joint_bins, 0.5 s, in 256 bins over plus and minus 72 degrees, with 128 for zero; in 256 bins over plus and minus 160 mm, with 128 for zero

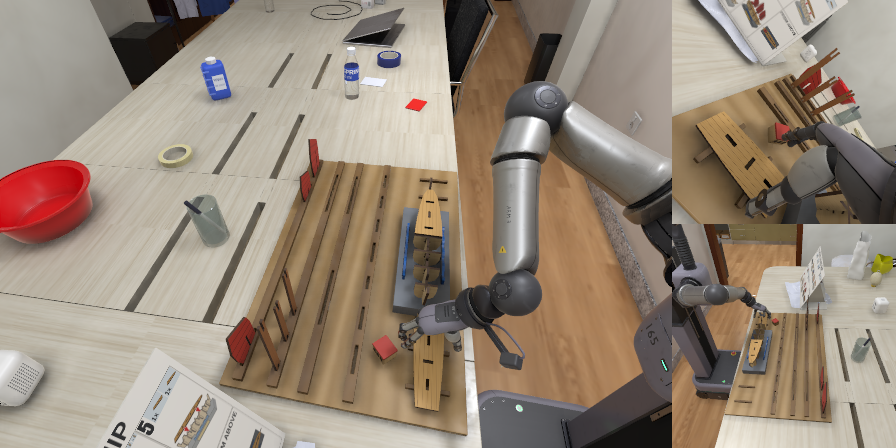R joints 117 32 53 133 -128 -66 109, 415 -21 72, -1 -1 -100, 100 5 -1, 81, tips 13 -9 104, 20 86 105, 5 87 105, -8 34 55. Torso joints 691. Base. Camera 495 294 711, 17 -66 -73, -98 -20 -5

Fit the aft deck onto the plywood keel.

123 124 127 125 123 128 132 255 128 128 128 128 128 128 128 128 128 128 128 128 128 128 128 128
